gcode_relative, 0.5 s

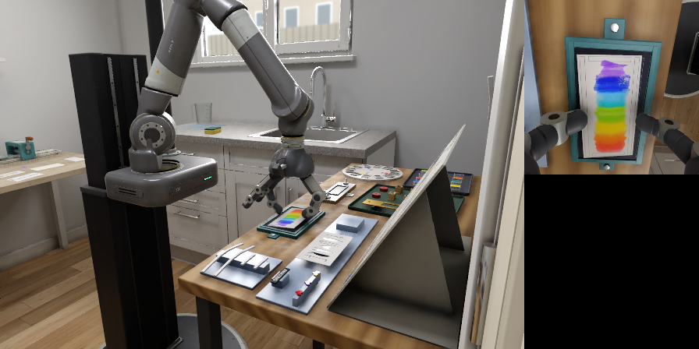R 448 94 29, -1 -1 -100, -100 -1 1, 57, tips 0 -41 164, 30 123 158, 0 39 167, -30 123 158. Camera 864 -718 379, -51 82 -26, 85 52 -2

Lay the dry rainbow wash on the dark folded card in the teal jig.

G91 G1 X3.1 Y-0.4 Z-1.6 A0.0 B0.0 C0.0 S50.4
M100 (thumb) 0.0 2.9 -2.0
M100 (index) 0.0 -5.8 4.8
M100 (middle) 0.0 -4.5 -1.1
M100 (ring) 0.0 -5.8 4.8
